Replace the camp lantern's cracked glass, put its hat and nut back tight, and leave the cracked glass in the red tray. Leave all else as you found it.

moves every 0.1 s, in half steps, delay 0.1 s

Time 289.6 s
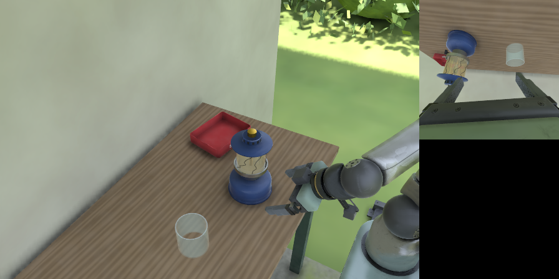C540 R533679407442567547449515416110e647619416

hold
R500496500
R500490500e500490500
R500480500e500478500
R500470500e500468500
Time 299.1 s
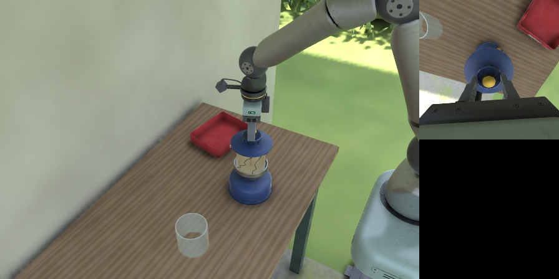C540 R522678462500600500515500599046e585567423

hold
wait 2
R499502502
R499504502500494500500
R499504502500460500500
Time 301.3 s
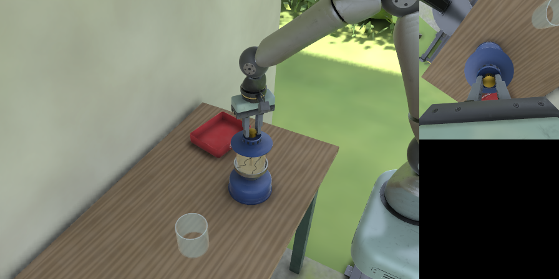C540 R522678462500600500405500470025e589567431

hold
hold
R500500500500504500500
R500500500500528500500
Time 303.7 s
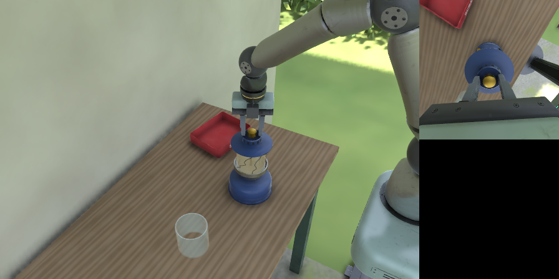C540 R522678462500600500598500479038e581568416

R499500497500602500500
R500500500500604500500
R500500500500602500500
R500500500500588500500
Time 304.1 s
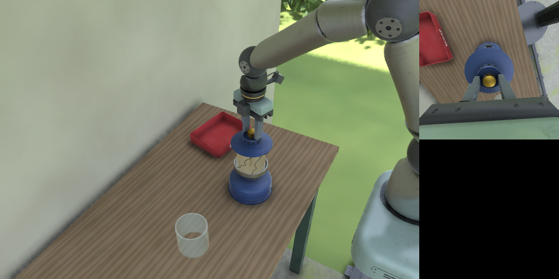C540 R522678462500600500554500416038e577569411

R500500500500570500500
R500500500500540500500
hold
R500500500502502501500
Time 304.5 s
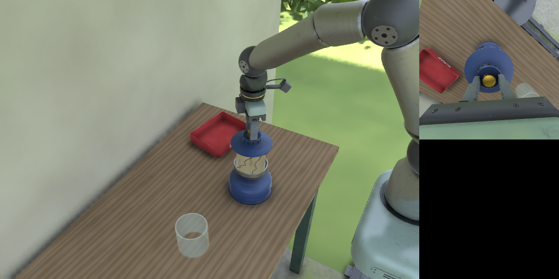C540 R522678462500600500514499401038e575570408

R500500500502500501476
hold
hold
hold
R500500500500496500500
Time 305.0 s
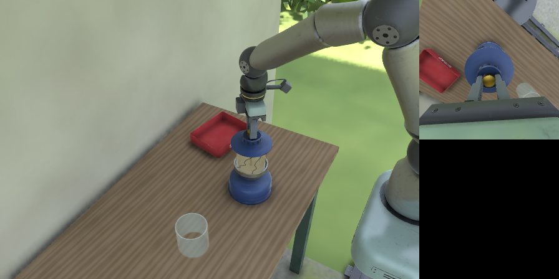C540 R522678462500600500514500401025e575570408

R500500500500478500500
R500500500500452500500
R502500501500424500500
R501500503500404500500
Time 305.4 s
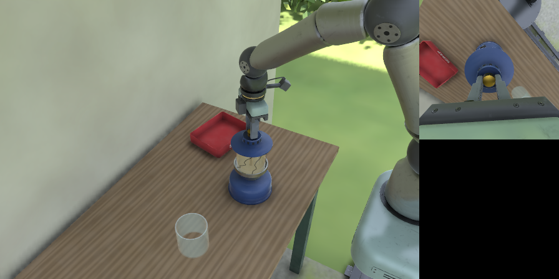C540 R522678462500600500532500405025e576569409

R499500502500396500500
R499500502500394500500
R499500502500394500500
R499500502500392500500
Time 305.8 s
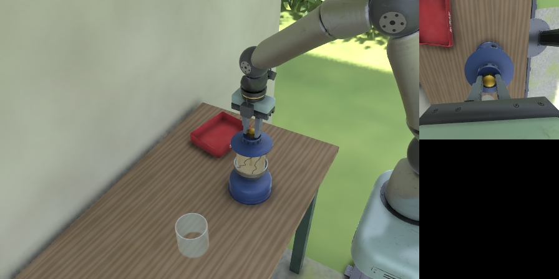C540 R522678462500600500589500454025e580568414

R499500502500392500500
R499500502500392500500
R499500502500392500500
R499500502500394500500
